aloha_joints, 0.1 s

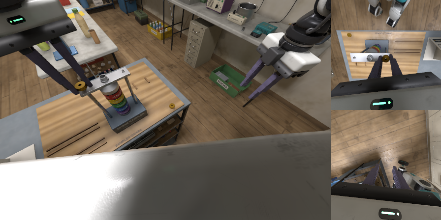R joints 118 74 -109 117 -80 94 -53, 378 -350 162, 0 0 -100, -100 -8 0, 50. L joints 139 46 -116 116 -56 88 100, 362 200 262, 0 1 -100, -63 78 1, 27. Torso joints 373. Base. Head -6 60. Camera 136 -7 485, 49 -5 -87, -10 -99 0
[2.429, 0.811, -2.025, 2.031, -0.977, 1.531, 1.748, 0.21, 2.053, 1.299, -1.904, 2.048, -1.398, 1.634, -0.920, 0.39, 0.373, 0.000, 0.000, 0.000, -0.101, 1.051]

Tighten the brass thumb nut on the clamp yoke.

[2.369, 0.828, -1.952, 2.029, -1.007, 1.569, 1.273, 0.17, 2.053, 1.299, -1.903, 2.047, -1.397, 1.635, -0.921, 0.39, 0.373, 0.000, 0.000, 0.000, -0.101, 1.050]
